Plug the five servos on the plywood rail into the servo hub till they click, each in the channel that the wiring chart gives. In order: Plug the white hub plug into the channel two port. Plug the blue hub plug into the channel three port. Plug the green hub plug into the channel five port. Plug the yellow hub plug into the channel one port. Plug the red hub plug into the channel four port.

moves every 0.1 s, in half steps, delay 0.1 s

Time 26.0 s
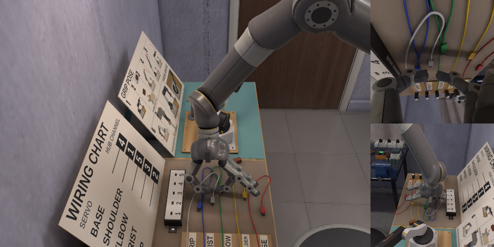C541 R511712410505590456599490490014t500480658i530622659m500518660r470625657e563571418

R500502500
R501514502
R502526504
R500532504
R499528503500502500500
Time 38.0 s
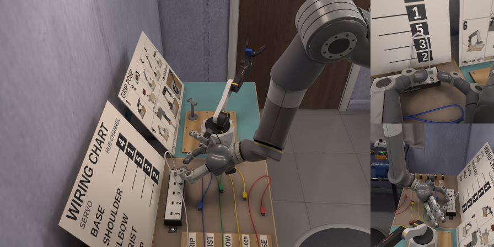C541 R489703430417552521532513594017t500479658i530624657m500519660r470625657e564572396

R498490501480522480500
R498490501480522480500
R498490501478522479500
R497490499478520479500
R496490502479520479500
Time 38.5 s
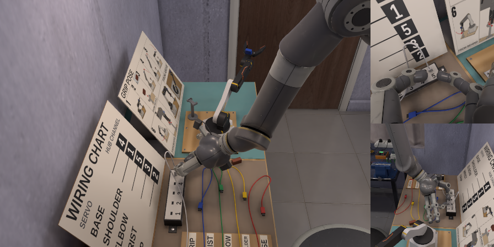C541 R489701430433570524554524581017t500479658i530624657m500519660r470625657e571561398

R496492502479520479500
R493492499478520479500
R494494501478520479500
R495494502478520479500
R494494501478520479500
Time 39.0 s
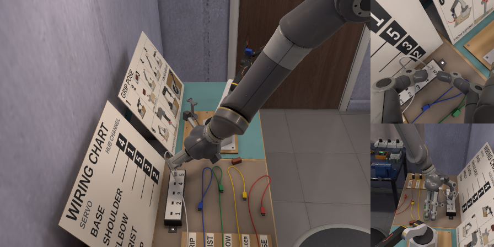C541 R488699430452586519573527563017t500479658i530624657m500519660r470625657e573558401

R492496501476520480500
R492498501476520480500
R493500503478520479500
R491500500476518480500
R491502500477518482500e480520533
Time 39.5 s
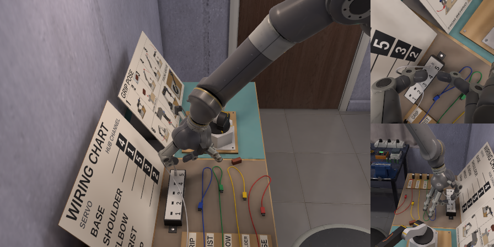C541 R486699430472596506588524542017t500479658i530624657m500519660r470625657e570561404

R493504503477520482500
R495506502476520480500
R492504501475518483500
R492506501475518483500
R495508502475520483500
